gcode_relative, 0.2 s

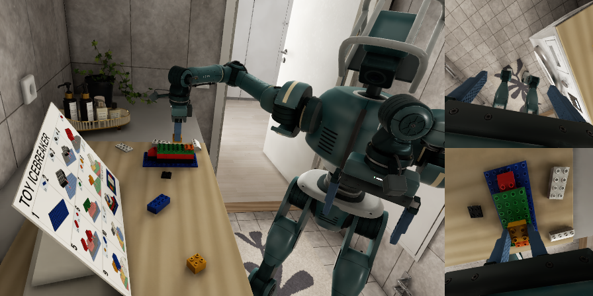R 219 -541 112, 0 0 -100, -73 -68 0, 30. L 438 79 222, 0 0 -100, 0 -100 0, 110. Base. Camera 957 57 562, -78 -43 -45, -53 84 12

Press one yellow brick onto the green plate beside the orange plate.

T1 G91 G1 X-0.4 Y4.4 Z-11.4 A0.0 B0.0 C0.0 S20.4
